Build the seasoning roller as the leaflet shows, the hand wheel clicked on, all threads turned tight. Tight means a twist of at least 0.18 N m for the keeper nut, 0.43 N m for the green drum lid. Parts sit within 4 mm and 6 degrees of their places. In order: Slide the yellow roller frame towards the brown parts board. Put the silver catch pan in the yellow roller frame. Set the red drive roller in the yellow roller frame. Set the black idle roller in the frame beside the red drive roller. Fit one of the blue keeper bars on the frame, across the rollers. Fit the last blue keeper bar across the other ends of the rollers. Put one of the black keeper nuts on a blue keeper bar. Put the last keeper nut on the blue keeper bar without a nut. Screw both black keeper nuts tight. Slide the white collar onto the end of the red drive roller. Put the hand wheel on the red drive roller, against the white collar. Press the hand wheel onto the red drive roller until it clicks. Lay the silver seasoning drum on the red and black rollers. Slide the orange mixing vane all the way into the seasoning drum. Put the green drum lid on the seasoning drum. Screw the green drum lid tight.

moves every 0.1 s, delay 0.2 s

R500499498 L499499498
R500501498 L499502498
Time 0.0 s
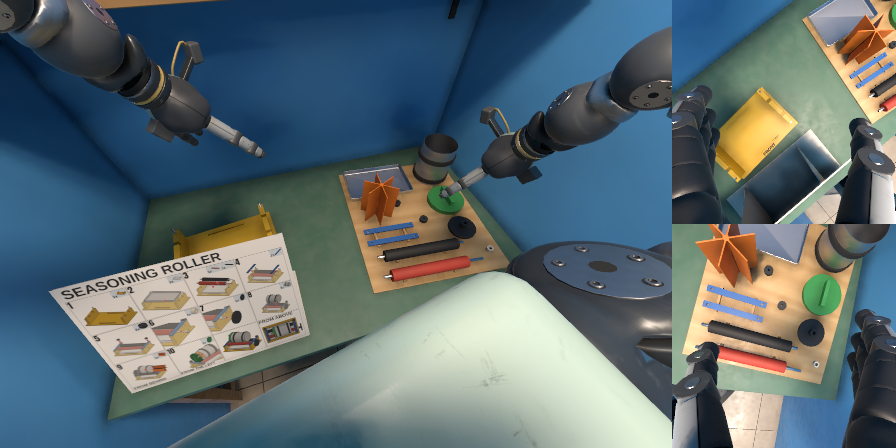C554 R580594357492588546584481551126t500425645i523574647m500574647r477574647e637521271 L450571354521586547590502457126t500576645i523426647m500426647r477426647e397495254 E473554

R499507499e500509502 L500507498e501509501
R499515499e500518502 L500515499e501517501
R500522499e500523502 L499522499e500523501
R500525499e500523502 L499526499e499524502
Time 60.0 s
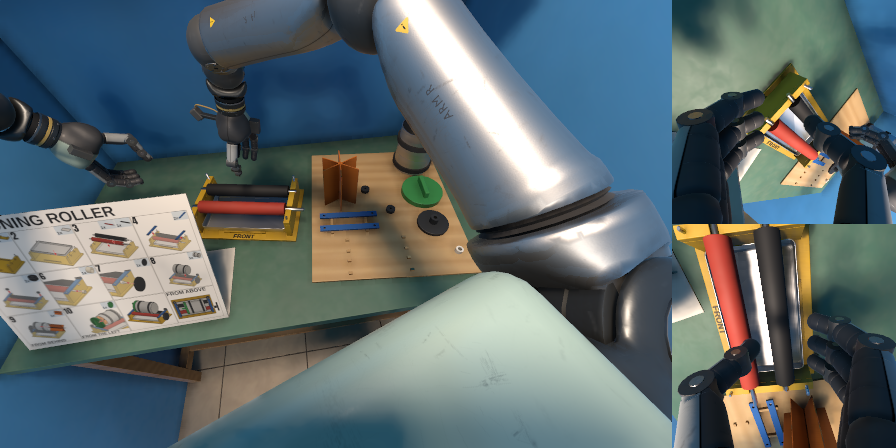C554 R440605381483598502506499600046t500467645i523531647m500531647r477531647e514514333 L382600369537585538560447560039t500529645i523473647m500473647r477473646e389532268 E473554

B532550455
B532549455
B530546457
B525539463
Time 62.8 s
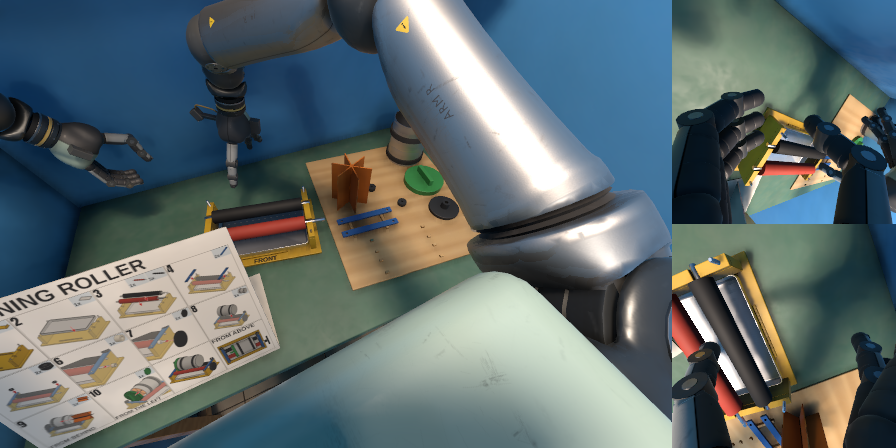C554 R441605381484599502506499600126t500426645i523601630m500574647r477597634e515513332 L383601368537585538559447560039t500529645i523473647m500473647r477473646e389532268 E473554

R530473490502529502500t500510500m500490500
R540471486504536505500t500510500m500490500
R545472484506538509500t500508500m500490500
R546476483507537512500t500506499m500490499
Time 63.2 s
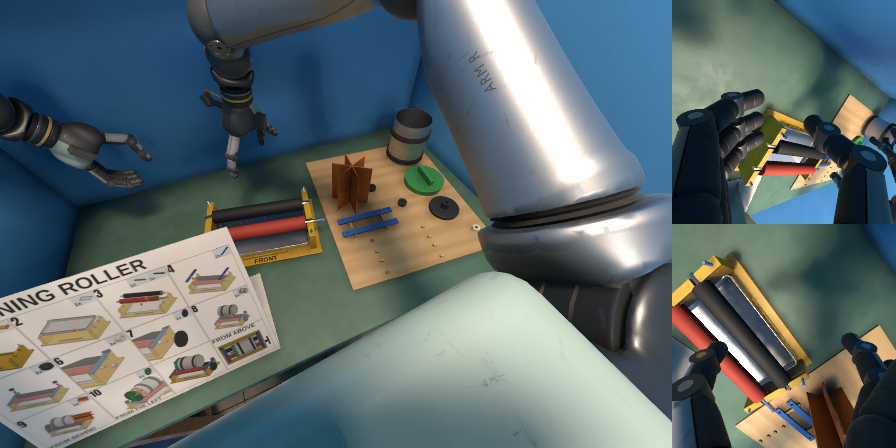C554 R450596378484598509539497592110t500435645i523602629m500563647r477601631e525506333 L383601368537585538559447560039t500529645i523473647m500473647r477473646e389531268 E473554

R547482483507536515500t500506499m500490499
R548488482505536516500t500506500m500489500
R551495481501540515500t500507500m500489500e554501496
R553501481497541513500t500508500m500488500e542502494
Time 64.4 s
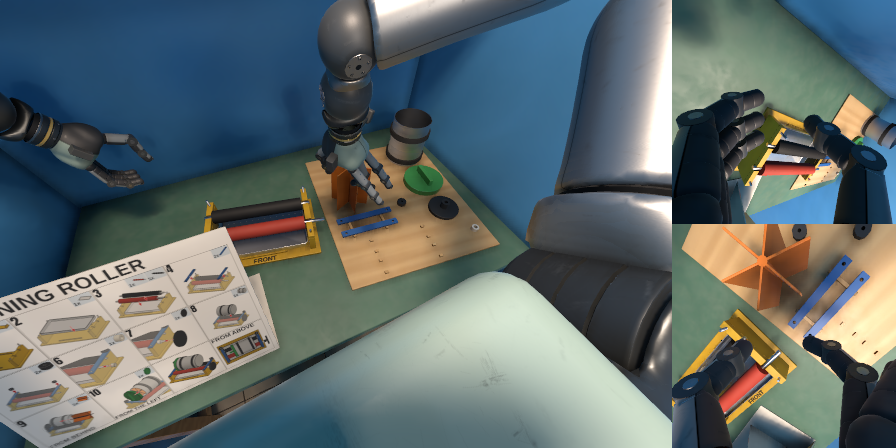C554 R510600359505596526584511446048t500460645i523602629m500526647r477603629e575502334 L383601369537585538559447560039t500529645i523473647m500473647r477473646e389532269 E473554

R530545490499533492500m500499500e479522516
R526546491503530493500t500507498i500499501m500488497r500499501
R518540493504522496500t500502500i500501500m500499500r500500499
R509530495504513498500t500504500 L501499498
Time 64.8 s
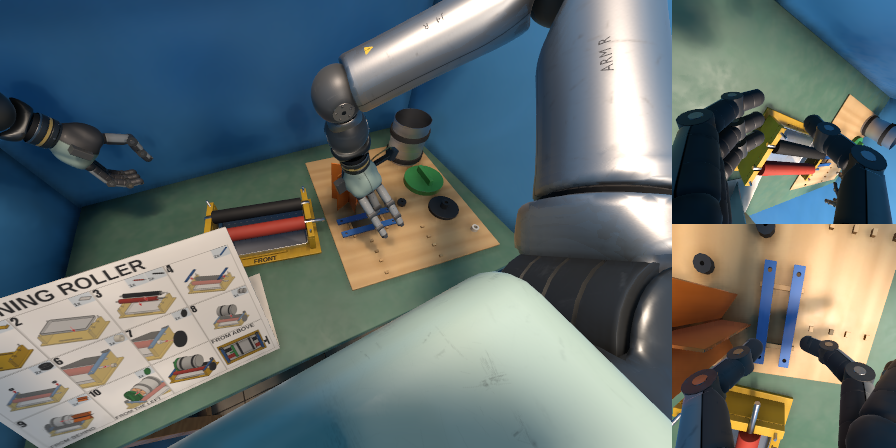C554 R524619355527595513547499412035t500471645i523602629m500523647r477603629e568510341 L383601368537585538559447560039t500529645i523473647m500473647r477473646e389532269 E473554

R504516497t500506499i500499501m500495499r500500499
Rt500514496i500495504m500481493r500499501
R500499499500500501500t500502500i500499500m500503500r500504497
Rt500498501m500509502r500503497
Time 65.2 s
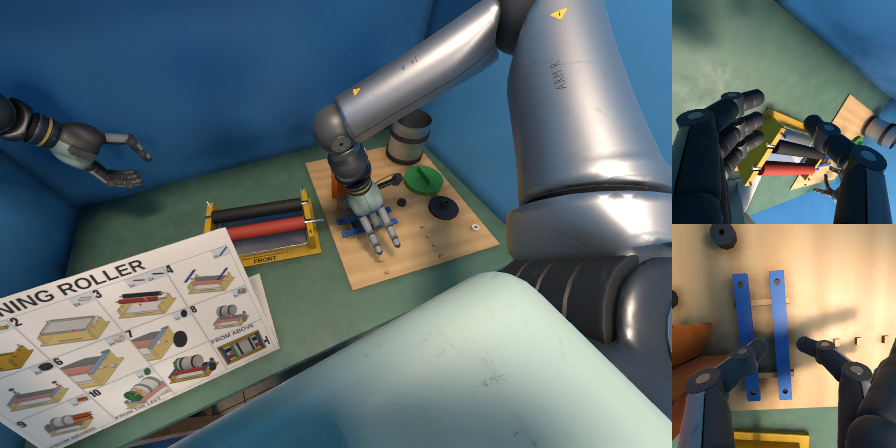C554 R528630353532594512531501405024t500476644i523602629m500517645r477599633e563518345 L383601368537585538559447560039t500529645i523473647m500473647r477473646e389532268 E473554

R500499500500500500500i500503498m500513504r500504496
Ri500501499r500504496
R500502499i500501500r500504496
R499512499
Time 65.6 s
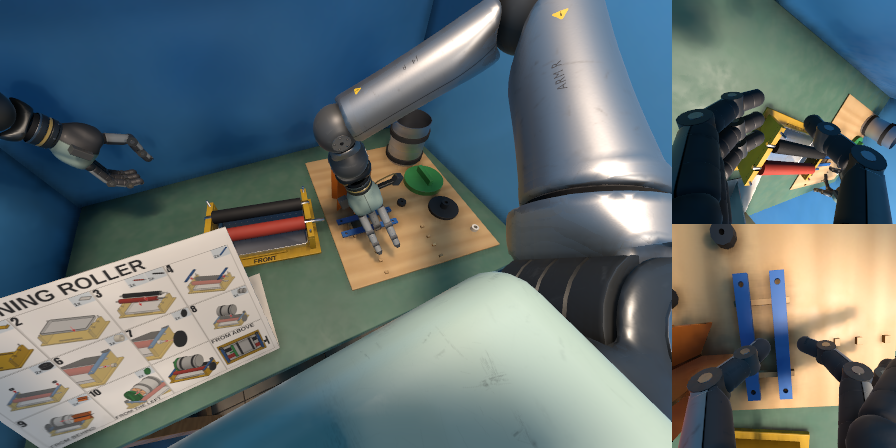C554 R528630354532594512531501405027t500477645i523603629m500521646r477599633e563518345 L383601369537585538559447560039t500529645i523473647m500473647r477473646e389532269 E473554

R499521500
R499524500500501500500
R500521500
R500511499r500504496
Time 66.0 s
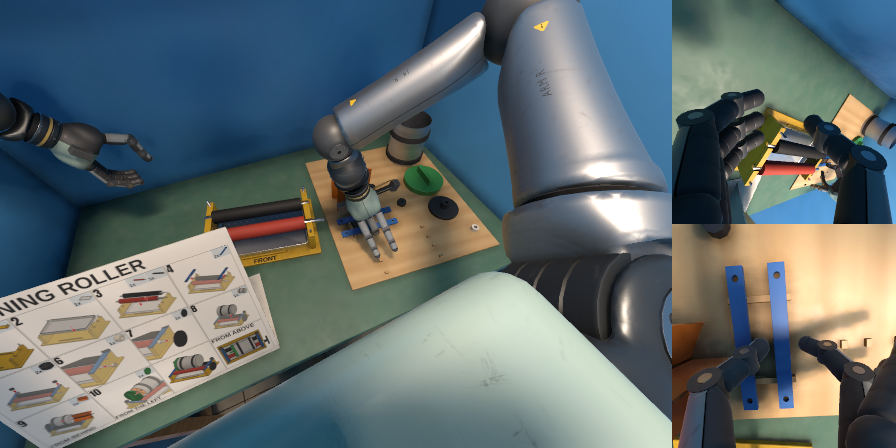C554 R527636354532594512531501405028t500476645i523603629m500522647r477599633e561522346 L383601369537585538559447560039t500529645i523473647m500473647r477473646e389532269 E473554

hold
R501499499
R501499499
Rr500504496
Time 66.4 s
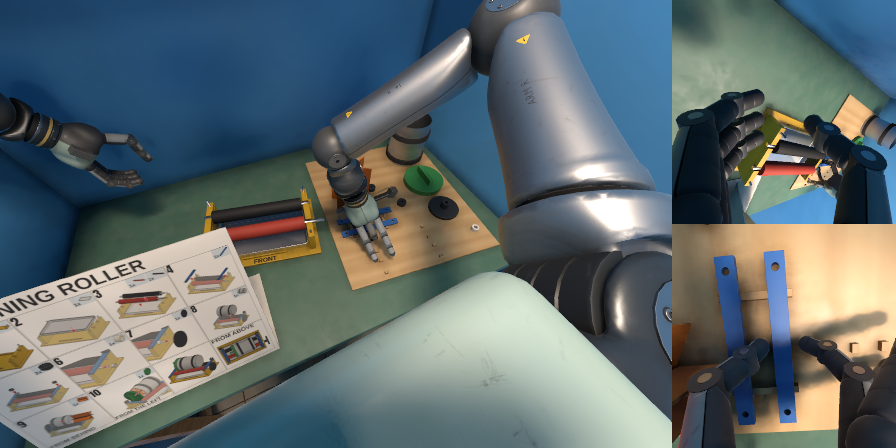C554 R527641354532594511530501405028t500476645i523603629m500522647r477598633e560526347 L383601368537585538559447560039t500529645i523473647m500473647r477473646e389532268 E473554

hold
R499499499
hold
Rr500504496
hold
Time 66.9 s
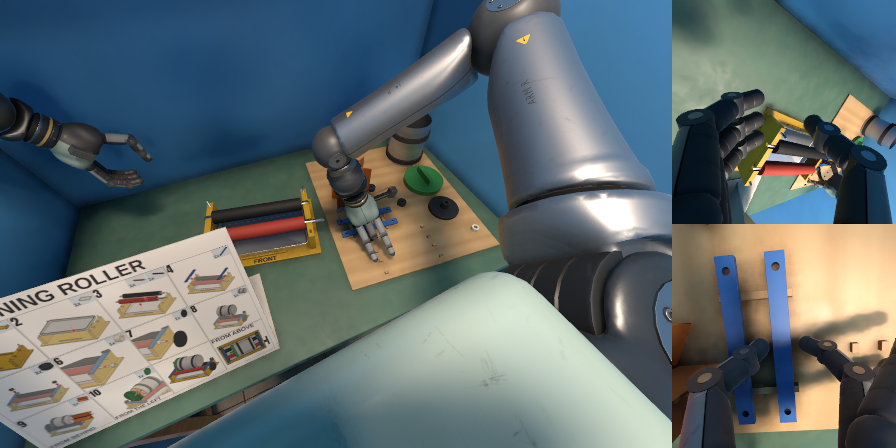C554 R527641354532594511530501405028t500476645i523603629m500522647r477598633e560526348 L383601368537585538559447560039t500529645i523473647m500473647r477473646e389532269 E473554

R500500499
Rr500505496
Rt500503500m500496500
Rt500505500m500495500
Rm500495500
Rt500505500m500495500
Rt500505500m500495500
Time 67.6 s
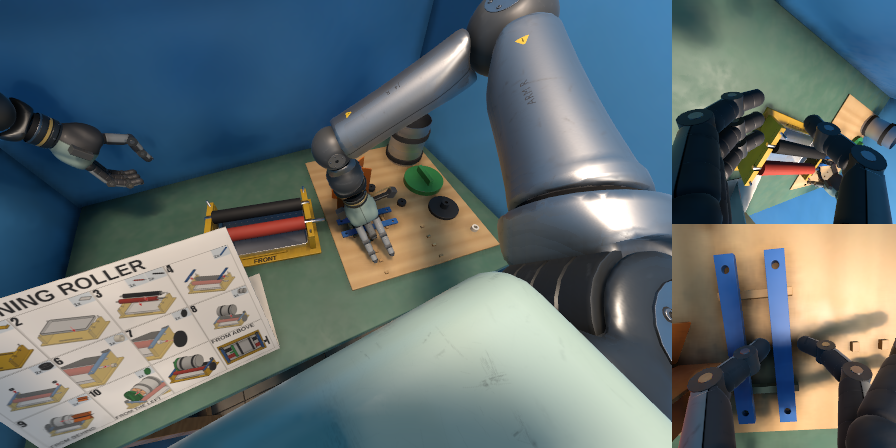C554 R527641354532594511530501405024t500478645i523603629m500520647r477601631e559526348 L383601368537585538559447560039t500529645i523473647m500473647r477473646e389532269 E473554

Rt500505500m500495500
Rt500502500m500499500
Rt500509496i500498502m500485493r500499500
Rt500518491i500495504m500471484r500497503
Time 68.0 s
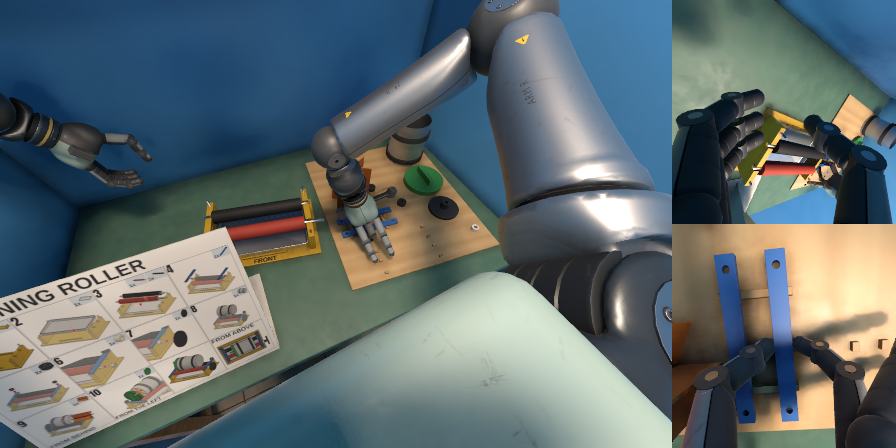C554 R527641354532594512530501405016t500482645i523603629m500515647r477602630e559526348 L383601368537585538559447560039t500529645i523473647m500473647r477473646e389532269 E473554

Rt500525487i500494505m500463477r500494505
Rt500518492i500494505m500472486r500493506
Rt500511496i500494505m500481492r500493505
Rt500509496i500494505m500483493r500493505
